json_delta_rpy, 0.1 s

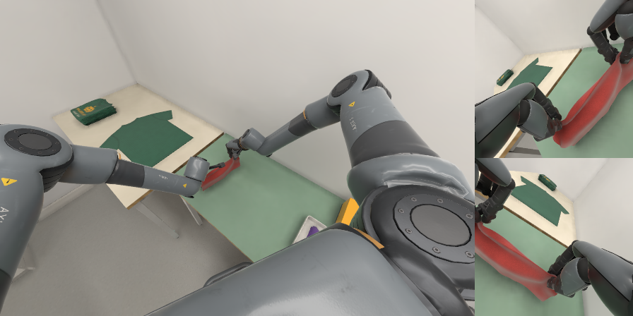R 615 -200 106, -1 -1 -100, 94 33 -1, 0, tips 15 38 123, 24 52 125, 6 51 124, -14 43 56. L 567 -21 109, 0 0 -100, -99 -11 0, 0, tips 18 -37 123, 24 -50 125, 6 -42 122, -14 -43 56. Base. Camera 123 -28 739, 59 -23 -78, -36 -93 0

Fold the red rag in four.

{"right": {"position": {"x": -15.0, "y": -3.7, "z": -9.0}, "rotation": {"roll": 0.6, "pitch": -1.5, "yaw": 0.0}}, "left": {"position": {"x": -15.2, "y": -4.0, "z": -9.5}, "rotation": {"roll": 0.4, "pitch": -1.4, "yaw": 0.0}}}
